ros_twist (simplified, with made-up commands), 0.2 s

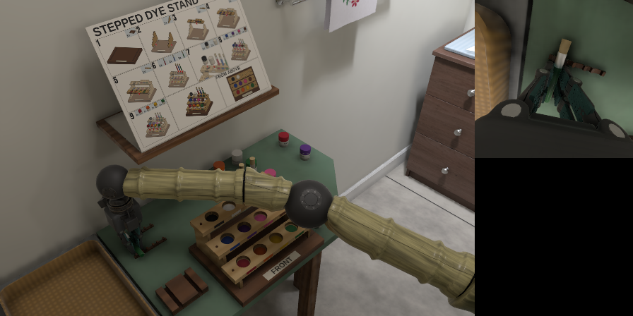R 1017 -4 21, 0 0 -100, -33 -95 0, 13. Base. Camera 315 522 976, 42 -65 -63, -86 -51 -4

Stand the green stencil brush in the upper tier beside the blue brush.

twist: {linear: {x: 0.001, y: -0.006, z: 0.068}, angular: {x: 0.00, y: 0.00, z: 0.00}}
gripper: {position: 0.000}
cmd_vel: {linear: {x: 0.000, y: 0.000}, angular: {z: 0.00}}
